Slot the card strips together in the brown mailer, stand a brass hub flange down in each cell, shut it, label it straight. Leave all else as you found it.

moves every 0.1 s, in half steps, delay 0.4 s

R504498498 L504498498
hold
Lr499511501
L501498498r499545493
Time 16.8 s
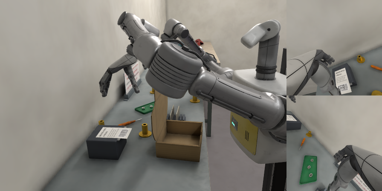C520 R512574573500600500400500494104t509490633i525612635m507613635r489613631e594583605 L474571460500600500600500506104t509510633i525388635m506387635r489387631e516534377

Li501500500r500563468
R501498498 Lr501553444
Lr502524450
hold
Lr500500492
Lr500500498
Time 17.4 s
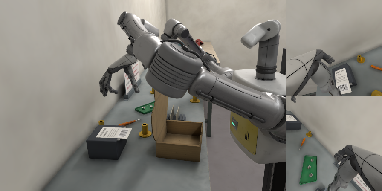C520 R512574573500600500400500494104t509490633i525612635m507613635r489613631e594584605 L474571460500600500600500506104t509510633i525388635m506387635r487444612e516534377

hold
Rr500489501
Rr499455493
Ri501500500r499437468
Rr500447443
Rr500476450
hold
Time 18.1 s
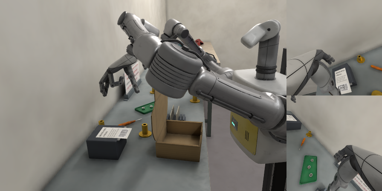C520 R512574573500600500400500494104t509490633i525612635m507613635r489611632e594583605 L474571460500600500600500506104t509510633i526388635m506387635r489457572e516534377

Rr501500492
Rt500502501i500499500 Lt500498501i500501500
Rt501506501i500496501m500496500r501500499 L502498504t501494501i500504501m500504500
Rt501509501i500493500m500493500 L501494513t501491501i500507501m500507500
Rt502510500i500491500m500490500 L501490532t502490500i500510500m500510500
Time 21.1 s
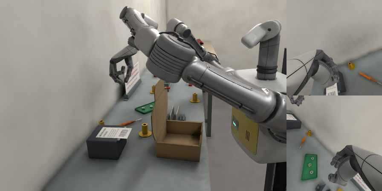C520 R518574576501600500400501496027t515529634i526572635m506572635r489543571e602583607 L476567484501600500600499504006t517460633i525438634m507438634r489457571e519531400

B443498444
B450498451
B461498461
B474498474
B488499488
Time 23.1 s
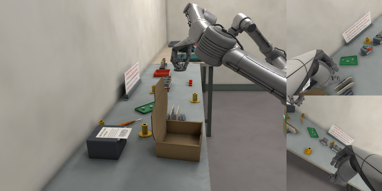C520 R611574601500600500404500528027t515529634i526572635m506572635r489543571e699583603 L542566527500600500596500472012t516464635i525435635m507435635r489457572e555531434

L534504522527490477500e493506493
L540504526531486470500e491508492
L546502528536482463500e490510486
L551498528540478457500e489510484
L555492529541474448500e488512482
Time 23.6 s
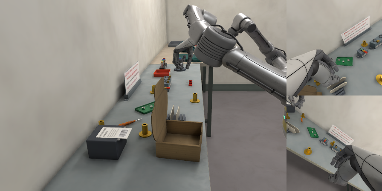C520 R611574601500600500404500528027t515529634i526572635m506572635r489543571e699583603 L546567530509599512597494475012t516464635i525435635m507435635r489457572e554531432

L560484529541468436500e486514481
L559474526542464427500e485514479
L556466524540458419500e485514476
L551458521535454408500e485516476
L542450515532452399500e484518478
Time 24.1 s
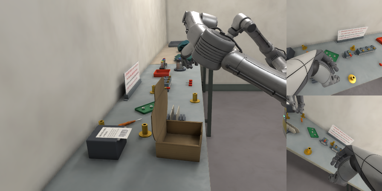C520 R611574601500600500404500528027t515529634i526572635m506572635r489543571e699583603 L560567540536581546593466487012t516464635i525435635m507435635r489457572e552533428

L532444513527448391500e484518473
L518440509522446381500e486518474
L503440507518446373500e486518474
L487442506513444366500e486518477
L473448504510444359500e488518482
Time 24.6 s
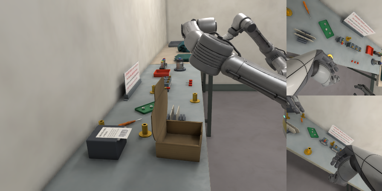C520 R611574601500600500404500528027t515529634i526572635m506572635r489543571e699583603 L575555549550521584545411496012t516464635i525435635m507435635r489457572e548535421

L461460506509444353500e490518486
L447474504508444351500
L438494503507442352500
L434514503508440358500
L433534500509438368500
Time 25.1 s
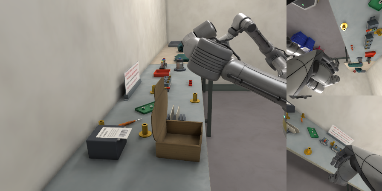C520 R611574601500600500404500528027t515529634i526572635m506572635r489543571e699583603 L571539552492479598439424479012t516464635i525435635m507435635r489457572e546537415

L438554493509436379500
L443572485507434390500e503498521
L450582475505430403500e508490522
L455586464502428416500e509488523
L462592452500428426500e511490524
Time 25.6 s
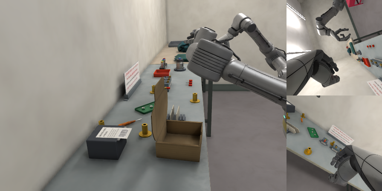C520 R611574601500600500404500528027t515529634i526572635m506572635r489543571e699583603 L553541553440527576432532434012t516464635i525435635m507435635r489457572e546538414

L470590443499428440500e511488524
L476588434498430451500e511488524
L482578431496434462500e510488521
L488568430492440471500e510490521
L494556432492446478500e510492521
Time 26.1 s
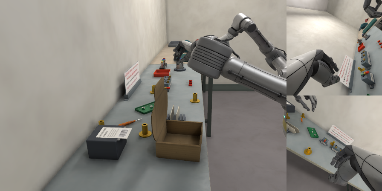C520 R611574601500600500404500528027t515529634i526572635m506572635r489543571e699583603 L539565545450577541525558422012t516464635i525435635m507435635r489457572e547537418

L496546436493452486500e509494520
L499536442492458490500e508494517
L501526451493466493500e506494516
L502518461493474496500
L501510472496484500500
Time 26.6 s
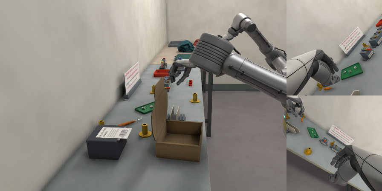C520 R611574601500600500404500528027t515529634i526572635m506572635r489543571e699583603 L535586527464592514579538452012t516464635i525435635m507435635r489457572e549535421

L503506485497492501500
hold
hold
R494500491 L502500497
R484502485499500502500 L502502497
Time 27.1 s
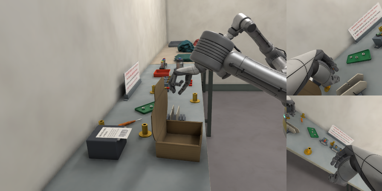C520 R611574601500600500404500528027t515529634i526572635m506572635r489543571e699583603 L534594514468595500592531475012t516464635i525435635m507435635r489457572e550533423

R467506474 L501508498
R453510462498498503500 L501514498
R436514452497498505500 L501518498
R426516445497498505500 L502520497
R422516440497498505500 L502522497
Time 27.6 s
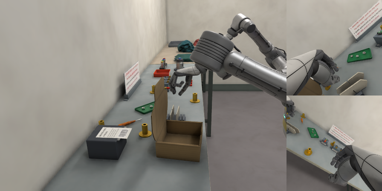C520 R609574600500600499404500528027t515529634i526572635m506572635r489543571e699582603 L535594514468595499592531476012t516464635i525435635m507435635r489457572e550534424

R422518440494500506500 L502522497500498500500
R422518440493500507500 L504522498
R421518442496498507500 L503522499
R420520439496498507500 L501522498e499510509
R420520439495498508500 L500524496
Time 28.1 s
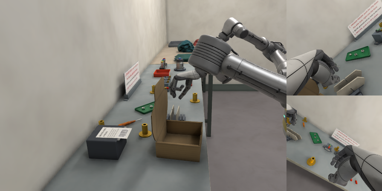C520 R592579587498600497404499526027t515529634i526572635m506572635r489543571e694569603 L535600514468595499592531476012t516464635i525435635m507435635r489457572e548537425

R421524442495498508500e437412462 L502522497
R423530443496498507500e428424461 L504522498
R424534444496500507500e421436461 L503520499
R424536444496500507500 L501516498
R426536445496498507500 L501508498
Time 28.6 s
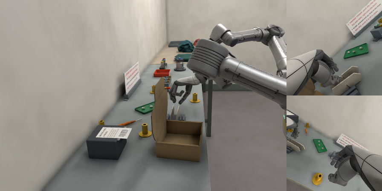C520 R570584572494600493403496525027t515529634i526572635m506572635r489543571e683542596 L535606514468595498592531477012t516464635i525435635m507435635r489457572e548540427

R429538444496498507500 L504504498
R435534449496498507500e419496478
R446528458496498507500e432516494
R464518472e452518500 L501498498
R479508481498500503500
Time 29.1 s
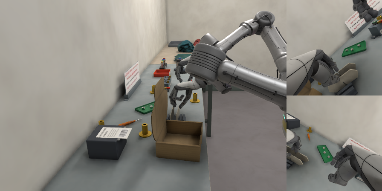C520 R549594558490599489403493524027t515529634i526572635m506572635r489543571e661525585 L535611514468595498592531477012t516464635i525435635m507435635r489457572e547543428

R490502489
L502498497
hold
hold
L501506498
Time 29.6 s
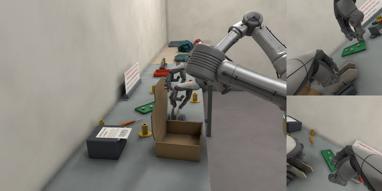C520 R536601548488598487403491524027t515529634i526572635m506572635r489543571e646526581 L535612514468595498592531476012t516464635i525435635m507435635r489457572e547543429

L503514499
L503520499
L501520498
L501518498
L501514498500502500500
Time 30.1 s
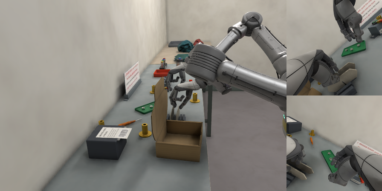C520 R535601548487598486403490524027t515529634i526572635m506572635r489543571e646526582 L535612514468595499592531476012t516464635i525435635m507435635r489457572e547543429

L501508498
hold
hold
L502498497
Lt501497500i500502500m500502500
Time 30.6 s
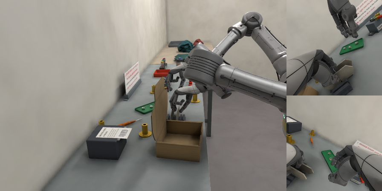C520 R535601548487598486403490524027t515529634i526572635m506572635r489543571e646526582 L535618515468595499592531476012t516464635i525435635m507435635r489457572e546547430

L501500498t501493500i500505500m500505500
Li500505500
Lt501494500i500506500m500505500
Lt501495500i500506500m500505500
Lt500497499i500502499m500501499
Lt501487495i499505497m500504497r500500498
L499500497t503476489i497510495m499509494r500500497
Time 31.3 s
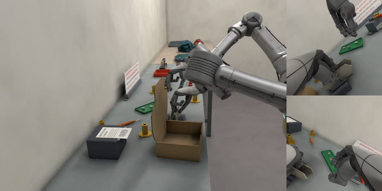C520 R535601548487598486403490524027t515529634i526572635m506572635r489543571e646526582 L535618515468595499592531476003t517458635i525439636m507439635r489457572e545548430

Lt504470486i496514494m499513493r500500497
Lt503472487r500500497
L502496497t503473488i497515494r500500497
L502488497t503473488r500500497
L504478498t503473488i498514494r500499497
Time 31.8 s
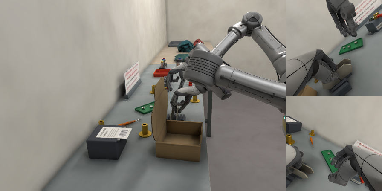C520 R535601548487598486403490524027t515529634i526572635m506572635r489543571e646526582 L535618515468595499592531476000t517456634i526441635m507441635r489457570e545548430

L508462495t503473487m499511494r500499497e509474497
L510446495t503473487r500499497e513464491
L514424493t503473487r500499497e515456484
L516414486500502500500t503473487e515452474
L510426459497512498500t503473487r500499498e503458436
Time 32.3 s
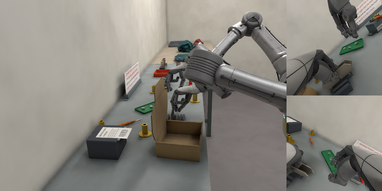C520 R535601548487598486403490524027t515529634i526572635m506572635r489543571e646526582 L535616515468595499592531476000t518455634i525441635m507442635r489456565e546546429

L502450430495524497500t503473487r500499499e492474397
L494474410496532495500t503473487r500499499e485494372
L490490405496534495500t503473487e487508361
L486500403494534494500t503473487e495518356
L485500405494534494500t503473487e506524354
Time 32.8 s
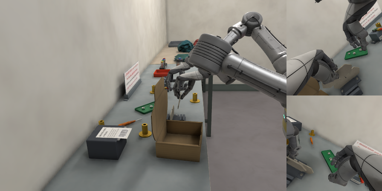C520 R536601548487598486403490524027t515529634i526572635m506572635r489543571e646526582 L538598511468595499591530472000t518455634i526442635m507442634r489455561e549534421

L484498406494534494500t503473487e517526352
L484498404494534494500t503473487e533526357
L485498405494534494500t503473487e545522360
L488498404496536495500t503473487e559518372
L492500405496536495500t503473487
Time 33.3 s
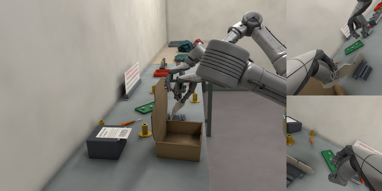C520 R535601548487598486403490524027t515529634i526572635m506572635r489543571e646526582 L535595487473596504579525444000t518455634i526442635m507442634r489454560e547536384

L496500407494534494500t503473487
L502498408494534494500t503473487
L509498408494534494500t503473487
L521498411494534494500t503473488
L531498418493534496500t503473488
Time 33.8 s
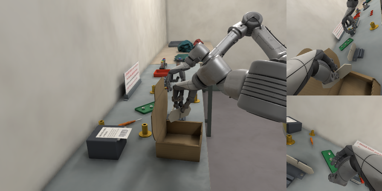C520 R535601548487598486403490524027t515529634i526572635m506572635r489543571e646526582 L532595461479597508557519420000t518455634i526442635m507442634r489454560e561541348

L536498430493530496500t503473488
L534498443493526496500t503473487
L527498462495518497500t503472487
L517500478495512497500t503473487
L509500489t503473487
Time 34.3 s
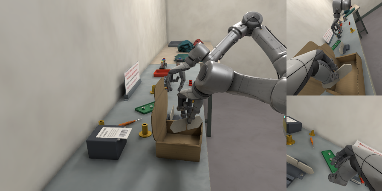C520 R535601548487598486403490524027t515529634i526572635m506572635r489543571e646526582 L535595438485598509530513406000t518456634i526442635m507442634r489454560e582544327

Lt503473488
Lt503473488
Lt503473488
L502498501t503473488
Lt503473487
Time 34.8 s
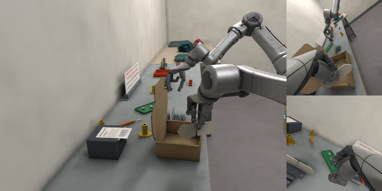C520 R535601548487598486403490524027t515529634i526572635m506572635r489543571e646526581 L541595428489599508516510402000t518455634i526442635m507442634r489454560e590546321

L503498502t503473487m499511495
L502498504t503473487
Lt503473488
Lt503473488m498511494
Lt503473488
Lt503473487
Lt503473487
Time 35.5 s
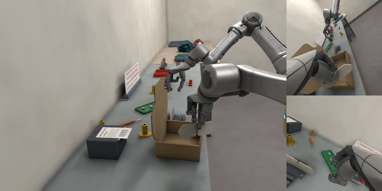C520 R535601548487598486403490524027t515529634i526572635m506572635r489543571e646526581 L541595428489599508516509402000t518455634i526442635m508442635r489454560e589545322

R504496505 Lt503473488
R508490517501500503500 Lt503473488
R514484530501502506500e522502510 Lt503473488
R518482542500502507500e533500512 Lt503473488
R523480553500502507500e542504515 Lt503473488
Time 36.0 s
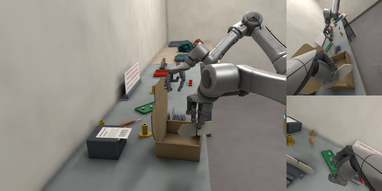C520 R535601548487598486403490524027t515529634i526572635m506572635r489543571e646526581 L541595428489599508516509402000t518455634i526442635m507442635r489454560e589545322

R529476562499504509500e552508519 Lt503473488
R535476568500504512500e560514522 Lt503473488
R538478570500504512500e565520525 Lt503473488
R543484570498504511500e566528526 Lt503473488
R544488569495504511500e568536527 Lt503473488
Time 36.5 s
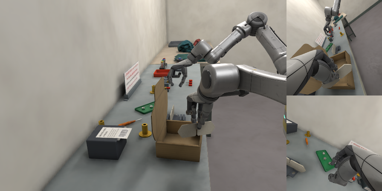C520 R539597558481597487404485525027t515529634i526572635m506572635r489543571e654527585 L541595428489599508516509402000t518456634i526442635m507442635r489454560e589545322

R543494563494506513500e565546528 Lt503473488
R540500557492506512500e559552526 Lt502473488
R535506549491506511500e552558526 Lt502473488
R527510539489508510500e540562526 Lt502473487i496514494
R520516527488508507500e529566526 Lt502473487
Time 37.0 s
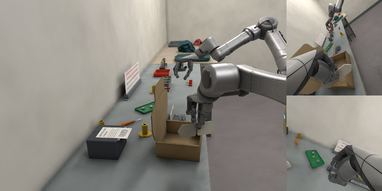C520 R549592577470594485408475529027t515529634i526572635m506572635r489543571e673534592 L541595429489599508516509402000t518456634i526442635m507442635r489454560e589545322

R512524515487504506500e517572525 Lt502473488m499510495
R500528500485502505500e503576525 Lt502473488
R491534485484500502500e488578526 Lt502473487
R479532463484494502500e468580524 Lt502473487
R470532447486492500500e454580523 Lt502473487
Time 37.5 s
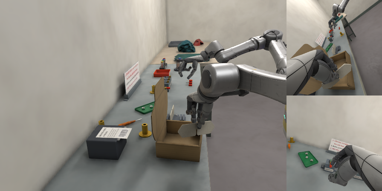C520 R556595587460589478412470538027t515529634i526572635m506572635r489543571e686552600 L541595429489599508516509402000t518455634i525441635m507442634r489454560e589545322

R462526437489492498500e442570520 Lt502473487
R459518431491492496500e429560514 Lt502473488
R457512427493492493500e422544509 Lt502473488
R460504426497492491500e416530505 Lt501473488e499496502
R462496426500494488500e413518501 Lt501473487
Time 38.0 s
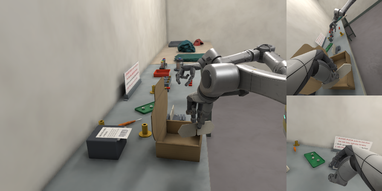C520 R550604579460585464411475539027t515529634i526572635m506572635r489543571e682573607 L541595429489599507516509402000t518455634i524441635m506442634r489454560e589545322

R467492426503496488500e412504496 Lt501473487e499490502
R468492427508496488500e411496490 Lt501473487
R472486429509494489500e415486488 Lt501473487e498500503
R476482430511494490500e418476483 Lt501473488
R481482433513496491500e424476482 Lt501473488
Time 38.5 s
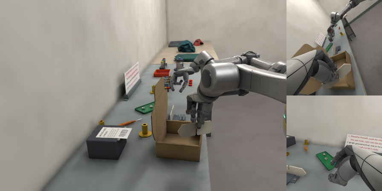C520 R539607559470586459407484534027t515529634i526572635m506572635r489543571e661583609 L541595429489599507516509402000t518455634i524441635m506442634r489454560e589545322

R485482438514496493500e427470477 Lt501473488
R490482446516496494500e436470478 Lt501473487
R493482452516496494500e443468478 Lt500473487
R494482458515498495500e450464477 Lt500473488
R496484462514498497500e457466477 Lt500473488
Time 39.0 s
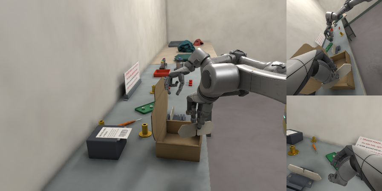C520 R532604541481592467405490528027t515529634i526572635m506572635r489543571e639579605 L541595429489599507516509402000t518455634i524441635m506442634r489454560e589545322

R499484468513498499500e464474479 Lt500473488
R501486477511500498500e470474480 Lt500473488
R500488481508500498500e476478485 Lt500473488
R501490487506500499500e483486489 Lt500473488
R502494494504500500500e490494493 Lt500473488
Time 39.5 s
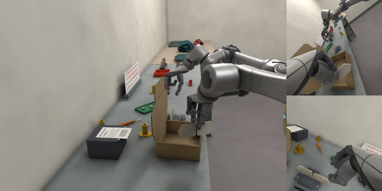C520 R530600530486597480404491525027t515529634i526572635m506572635r489543571e625569599 L541595428489599508516509402000t518455634i524441635m506442634r489454560e589544322

Lt499473488
R503498499 Lt499473488
Lt499473488
Lt499473488
Lt499473488m500509496
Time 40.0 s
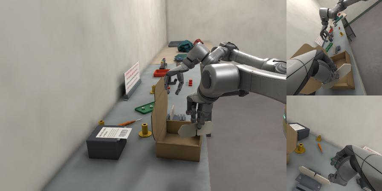C520 R530598527487598486403490524027t515529634i526572635m506572635r489543571e619564596 L541595428489599508516509402000t518455634i524441635m506442634r489454560e589544322

Lt499473488
Lt499473488
R503500502 Lt499473487m499510495
Lt499474487
Lt499474487
R502498501 Lt498474488
Lt498474488
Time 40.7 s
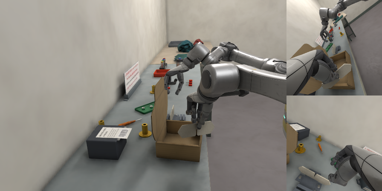C520 R530598527487598486403490524027t515529634i526572635m506572635r489543571e619564596 L541595428489599508516509402000t518455634i524441635m507442635r489454560e589545322

Lt498474488
R503506499 Lt498474488
R503518499 Lt498474488
R504532500501500498500 Lt498474488
R504544500 Lt498474488
R504550500 Lt498474488
R504548500 Lt498474488
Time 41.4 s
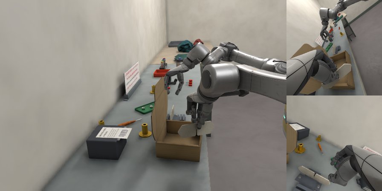C520 R530599527487598486403490524027t515529634i526572635m506572635r489543571e620565596 L541595428489599508516509402000t518456634i524441635m507442635r489454560e589545322

R504534500 Lt498474488
R503520499 Lt498474488
R503508499 Lt498474488
Lt498474488
Lt498474488
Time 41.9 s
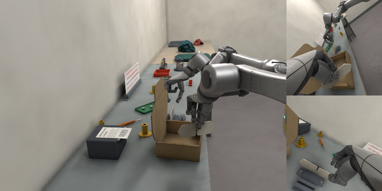C520 R530610527487598486403491524027t515529634i526572635m506572635r489543571e619571597 L541595428489599508516509402000t518456634i524441635m507442635r489454560e589545322

Lt498474488
R502500501t500502500i500498500m500498500 Lt497474488
R502506501t501505500i500495500m500495500 Lt497474488
R503514499i500495500 Lt497474489i498514494
R503522499499498502500t501504500i500495500m500495500 Lt497474489
R500526500t501504500i500495500m500495500 Lt497474488
R502522501i500495500m500495500 Lt497473488i498513494
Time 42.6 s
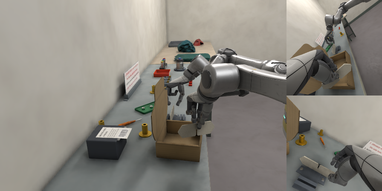C520 R531613527487598486403491524027t515529634i526572635m506572635r489543571e619573597 L541595428489599508516509402000t518456634i524441635m507442635r489454560e589545322

R503516499t501504500i500494500m500495500 Lt497473488
Rt501504500i500494500m500495500 Lt497473488i497512495
Rt501504500i500494500m500495500e498496499 Lt497473488i496510496
Rt501504500i500495500m500495500 Lt497473488
Rt501504501m500495500 Lt497474488i497512495m498510495
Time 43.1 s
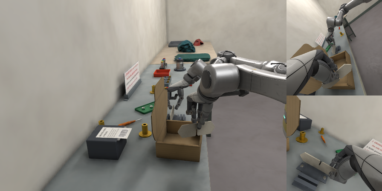C520 R530619527487598486403491523012t516536634i526563636m506564635r489543571e619577598 L541595428489599508516509402000t517456634i526442635m508442635r489454560e589545322

Rt500505498i499496498m500498498 Lt497474488i497513494
Rt502516493i497492496m500494495r500501497 Lt497474488
Rt503526488i496487494m499489493r500500497 Lt497474488
Rt503527488m499488494r500500497 Lt497474488
Rt502525489i497486494r500500497 Lt497474488m500509496
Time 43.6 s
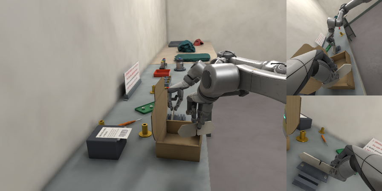C520 R531620527487598486403490523001t517540635i526557636m506557636r489543571e619577598 L541595428489599508516509402000t518456634i525441635m507442635r489454560e589544322

R502496501t502525489r500500497 Lt497474488
R502486501t502525489r500500497 Lt497474488
R503472499t502525489r500501497 Lt497474488
R503454499t502525489r500501497 Lt497474488m499510495
R504436498t502525489r500501497 Lt497474488
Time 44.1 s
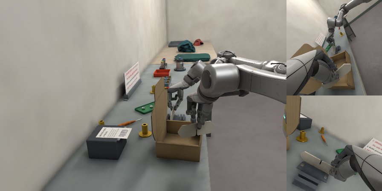C520 R531620527487598486403490523000t517542634i525556635m507556634r489543568e619577598 L541595428489599508516509402000t518456634i525441635m506442635r489454560e589544322

R513418487t502525489r500501497 Lt497474488
R524418470t502525489e491450487 Lt496474488
R536448440t502525489r500501499e474462478 Lt496474488
R542480413t502525489m499489494r500502499e451478466 Lt496474488
R526496398500502500500t502525489e425490450 Lt496474488m500509495
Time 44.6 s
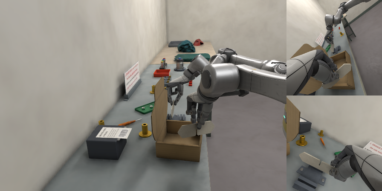C520 R531611527487598486403490523000t517542634i526556635m507556635r489544563e619572597 L541595428489599508516509402000t518456634i525441635m506442635r489454560e589544322

R503500392t502525489e409496431 Lt496474488
R491500389500502500500t502525489e404496419 Lt496474488
R488498390500502500500t502525489e412488412 Lt496474488
R488498390500502500500t502525489 L504498500t496474488
R488500390500504500500t502525488 Lt496474488i498513495
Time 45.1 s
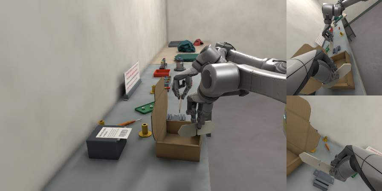C520 R538599509486598486403490524000t517542634i526555635m507556635r489547560e610563590 L541595428489599508516509402000t518456634i525441635m506442635r489454560e589544322

R490502394499504502500t502525488 Lt496474488
R492510405501504503500t502525489 L501498503501502498500t496474488
R496534436t502525489 L499498509501506498500t496474488i497512495m498510495
R502554468t502525489e479530470 L492500516502512501500t496474488
R503564492t502525489 L484502528502522501500t496474488
